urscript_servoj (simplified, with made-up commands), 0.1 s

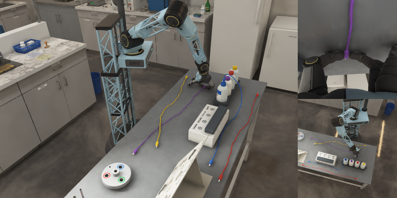R joints 41 57 36 122 -43 10 -129, 608 14 4, 12 37 -92, -89 45 6, 11, tips 0 -21 155, 30 125 156, 0 14 159, -30 124 157. Torso joints 629. Base. Camera 534 -1726 1039, -18 82 -55, 98 18 -6
servoj([0.7143, 0.9955, 0.6321, 2.1266, -0.7520, 0.1730, -2.2484])
rq_move(237)
set_thumb([0.000, -0.021, 0.155])
set_index([0.030, 0.125, 0.156])
set_middle([0.000, 0.014, 0.159])
set_ring([-0.030, 0.124, 0.157])
set_torso([0.629])
set_base([0.000, 0.000, 0.0000])

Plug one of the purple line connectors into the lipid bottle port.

servoj([0.7180, 1.0137, 0.6321, 2.1210, -0.7517, 0.1760, -2.2517])
rq_move(255)
set_thumb([0.000, -0.018, 0.155])
set_index([0.030, 0.118, 0.162])
set_middle([0.000, 0.006, 0.155])
set_ring([-0.030, 0.118, 0.163])
set_base([0.000, 0.000, -0.0001])
